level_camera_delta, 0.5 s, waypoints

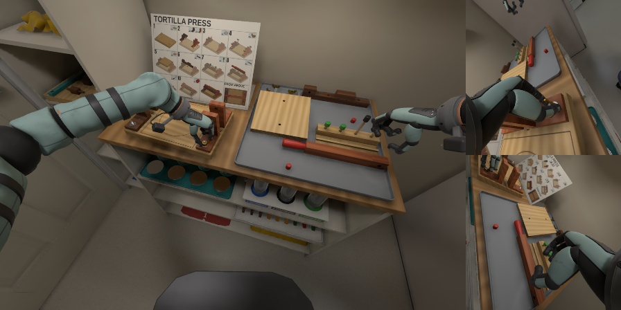R 342 321 279, 0 100 0, -33 0 94, 14, tips 14 21 90, 14 58 92, 5 37 62. L -90 439 394, 1 100 0, -100 1 -9, 4, tips 27 -27 104, 13 -50 105, 5 -37 58. Base. Camera 497, 0 80 61, 100 0 0

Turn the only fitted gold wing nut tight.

R500500500500500500501t500500500i500500500m500500499 L500500501500505500501t486500500i500499499m500500502 B500500500
